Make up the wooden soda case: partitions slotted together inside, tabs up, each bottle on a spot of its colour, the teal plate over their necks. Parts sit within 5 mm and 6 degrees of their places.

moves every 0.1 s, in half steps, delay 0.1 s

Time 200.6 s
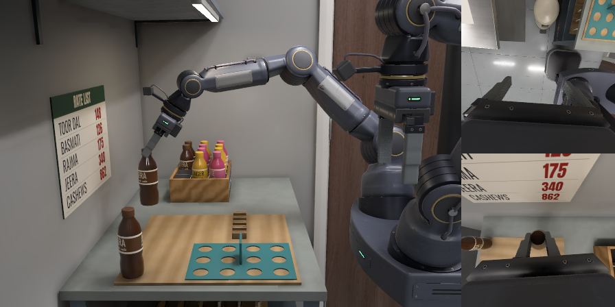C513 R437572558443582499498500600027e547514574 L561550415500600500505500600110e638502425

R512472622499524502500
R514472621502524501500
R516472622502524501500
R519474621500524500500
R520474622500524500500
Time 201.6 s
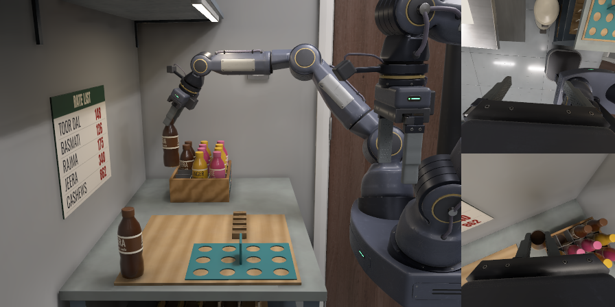C513 R447560619448582522539500592027e554513589 L561550415500600500505500600110e638502425

R531480604500516500500
R528492592502510501500
R523516567
R515538543500502500500
R510546521
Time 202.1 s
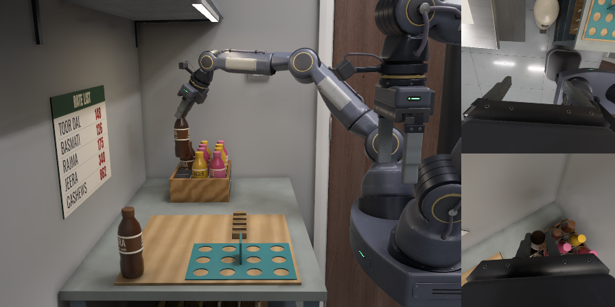C513 R453562640450582527547500588027e556516596 L561550415500600500505500600110e638502425

R505540507
R504522502
R504506500
hold
hold
hold
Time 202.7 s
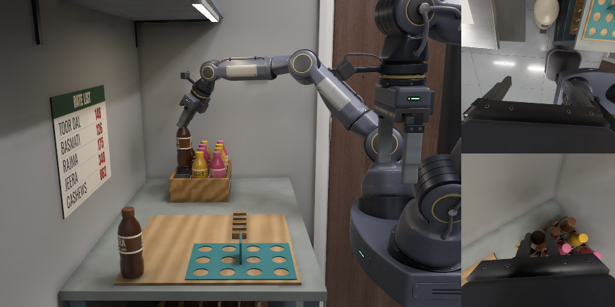C513 R453568641450582527547500588027e556517598 L561550415500600500505500600110e638502425

hold
R502496496
hold
R502496496
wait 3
R503512499
R503530499
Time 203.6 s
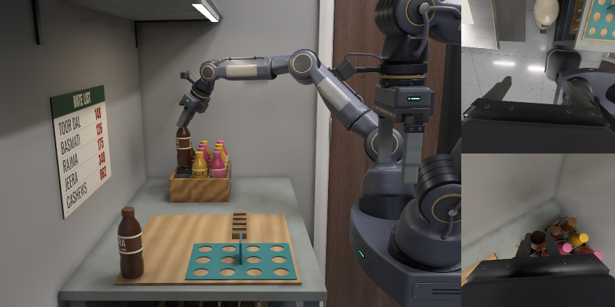C513 R453568641450582527547500588027e556517597 L561550415500600500505500600110e638502425

R504542500
R503546499e501510512
R503554499e498512513
R503562499
R503560499
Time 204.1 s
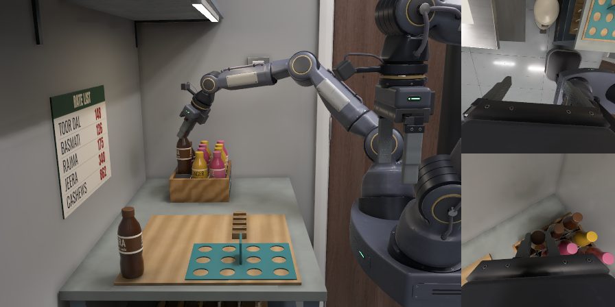C513 R453581641450582527547500588027e556519600 L561550415500600500505500600110e638502425

R503552499
R503538499
R503528499500500500518
R503512499
hold
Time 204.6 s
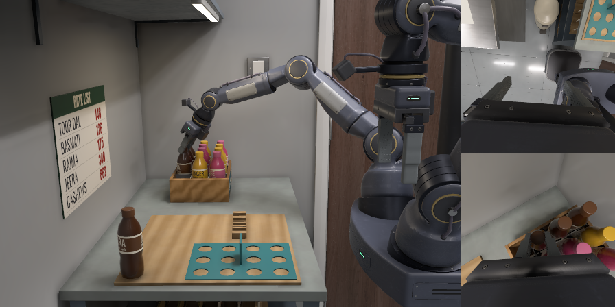C513 R453592641450582527547500588027e554521600 L561550415500600500505500600110e638502425

hold
R503498499
R503500499
hold
hold
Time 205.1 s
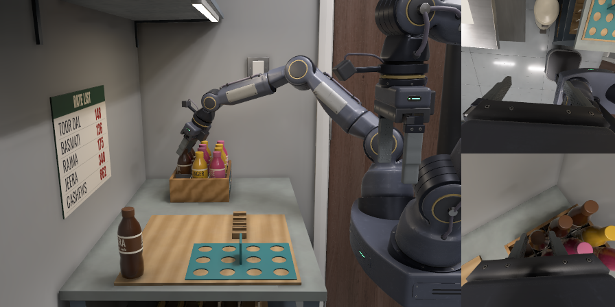C513 R453592641450582527547500588045e554521600 L561550415500600500505500600110e638502425

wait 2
R503474499
R501452494
R499438479
R500448460
R496464431
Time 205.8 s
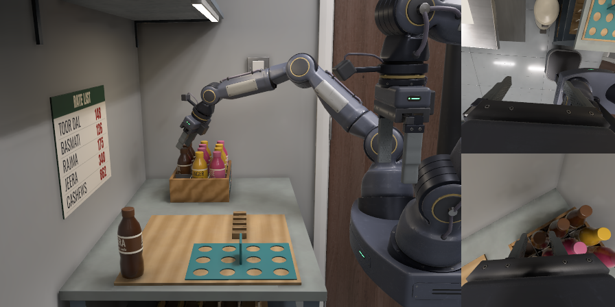C513 R453584638450582527547500588045e556517598 L561550415500600500505500600110e638502425

R494480408
R492492394
R492496389500498500500
R492496385499494502500
R492496380499488502500
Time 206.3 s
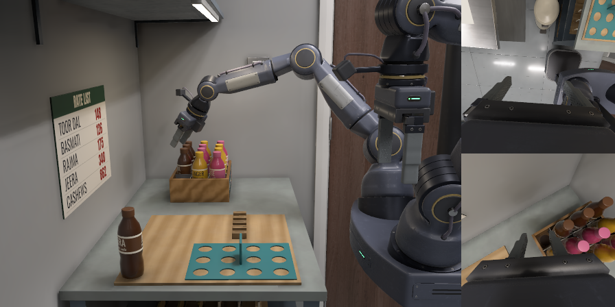C513 R451580613450582526546500589045e555511586 L561550415500600500505500600110e638502425

R491496382500482500500
R490496379500476500500
R490498384500474500500
R492496380500472500500
R491496382500472500500
